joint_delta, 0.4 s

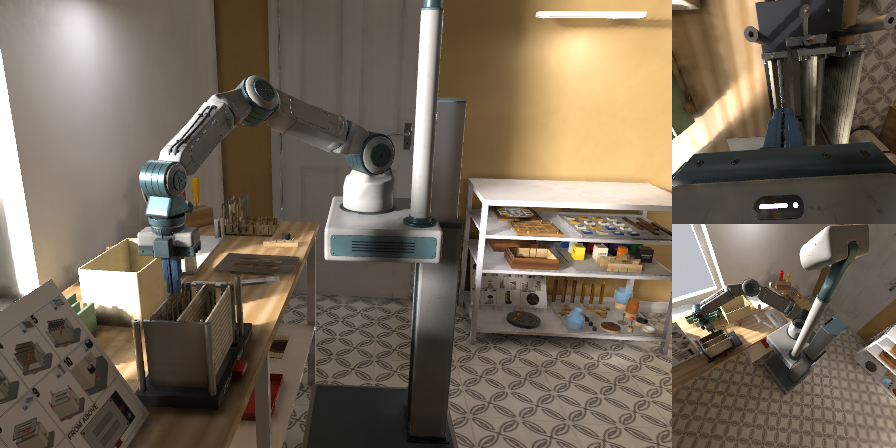R joints -32 62 40 67 -39 64 -16, 455 515 187, -1 0 -100, -100 0 1, 2. Torso joints 599. Base. Camera 74 1491 623, 5 -96 -29, -100 -6 1

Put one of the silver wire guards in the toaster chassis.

R505510510503485496507498
